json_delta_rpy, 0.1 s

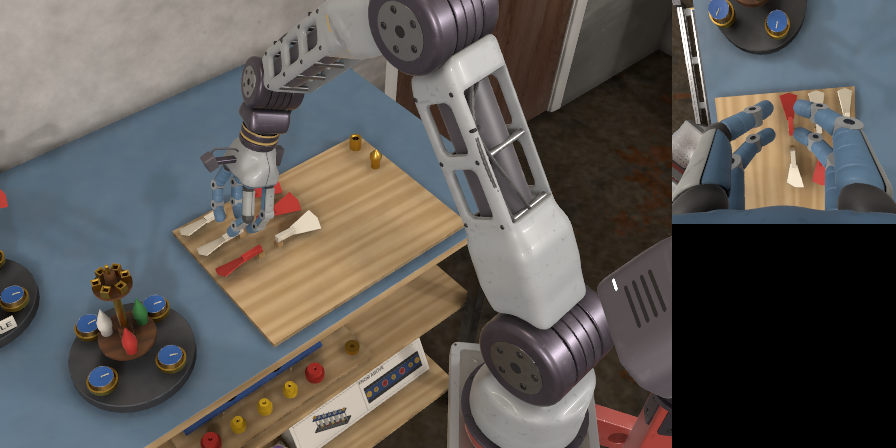R 749 -276 941, 25 23 -94, 67 -74 -1, 22, tips 19 -19 147, 18 19 147, -18 19 147, -18 -19 147. Camera 484 620 1906, 8 -68 -73, -99 -12 0

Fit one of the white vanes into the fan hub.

{"arm": {"position": {"x": -9.3, "y": -14.0, "z": -11.2}, "rotation": {"roll": 1.1, "pitch": -1.2, "yaw": 1.0}, "grip": 0.18}}
